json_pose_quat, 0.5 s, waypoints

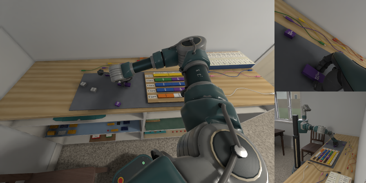R 565 -218 27, 2 -3 -100, 74 -67 4, 30, tips 15 24 124, 24 69 125, 6 69 125, -10 40 66, -21 39 60. Base. Head -32 52. Camera 117 -43 544, 52 -32 -79, -53 -85 0
{"arm": {"position": [0.565, -0.218, 0.027], "rotation": [0.020, 0.915, 0.403, 0.004], "gripper": 0.030, "thumb": [0.015, 0.024, 0.124], "index": [0.024, 0.069, 0.125], "middle": [0.006, 0.069, 0.125], "ring": [-0.010, 0.040, 0.066], "little": [-0.021, 0.039, 0.060]}, "base": [0.000, 0.000, 0.000], "head": [-0.558, 0.910]}

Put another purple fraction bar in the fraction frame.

{"arm": {"position": [0.565, -0.218, 0.036], "rotation": [0.018, 0.913, 0.407, 0.007], "gripper": 0.008, "thumb": [0.016, 0.038, 0.121], "index": [0.023, 0.061, 0.124], "middle": [0.006, 0.061, 0.124], "ring": [-0.010, 0.040, 0.064], "little": [-0.021, 0.039, 0.058]}, "head": [-0.551, 0.911]}
